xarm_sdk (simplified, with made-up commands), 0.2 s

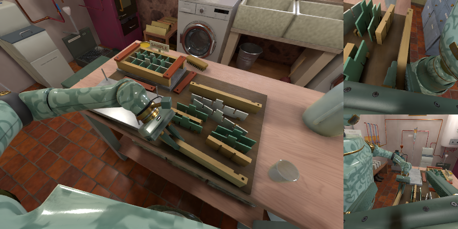R 327 -225 341, 4 99 -13, 97 -1 25, 110. L 345 40 47, -25 -73 -64, -94 33 -1, 17. Base. Camera 155 16 460, 58 13 -81, 22 -97 0
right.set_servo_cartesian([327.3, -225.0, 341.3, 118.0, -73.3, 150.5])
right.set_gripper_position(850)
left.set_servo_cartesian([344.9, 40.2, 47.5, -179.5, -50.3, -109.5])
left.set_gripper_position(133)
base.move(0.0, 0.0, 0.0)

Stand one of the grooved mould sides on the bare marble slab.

right.set_servo_cartesian([327.3, -224.8, 341.3, 117.9, -73.3, 150.5])
left.set_servo_cartesian([345.3, 40.2, 55.1, -179.6, -50.2, -109.4])
left.set_gripper_position(0)
base.move(0.0, 0.1, 0.0)
